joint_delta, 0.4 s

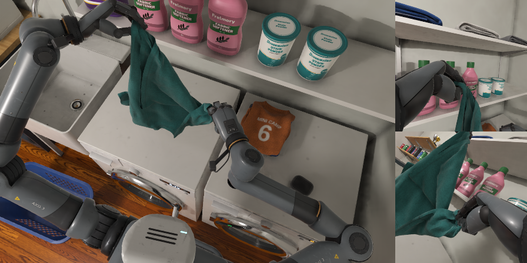R joints 69 62 -54 136 27 -50 69, 510 61 375, 50 45 -74, 55 49 67, 0, tips 17 48 119, 24 54 123, 6 57 125, -13 51 121. L joints 15 118 29 92 148 -48 26, 508 274 652, 31 -77 -56, -86 1 -51, 0, tips 16 -49 119, 25 -60 125, 6 -56 123, -13 -53 121. Torso joints 643. Base. Camera 79 -68 1138, 42 18 -89, 39 -92 0

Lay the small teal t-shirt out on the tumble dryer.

R498495497499494498501500t504522487i499483492m500489494r500501500 L497509503495504501501500t505478487i498522491m500506497r500500500 B500500500
